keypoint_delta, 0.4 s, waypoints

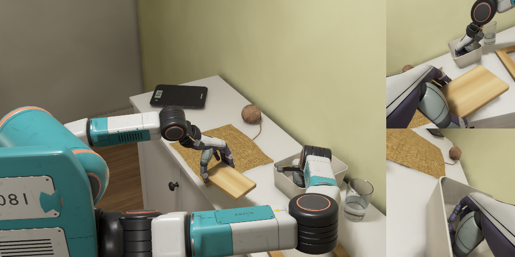R 307 945 1065, 0 100 0, 8 0 100, 0, tips 18 35 104, 20 57 104, 6 33 76, -8 29 70, -17 31 62. L 63 843 1023, 18 97 -18, -77 2 -64, 78, tips 15 0 123, 22 -94 122, 4 -93 124, -12 -92 120, -27 -85 106. Camera 953, -1 56 83, 100 1 0

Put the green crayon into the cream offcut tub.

R499420498500500495501500504t499496500i498507501m500503509r499502507l500502507 L501555498509500511486501492t502466496i499526500m500508500r500503500l500500500
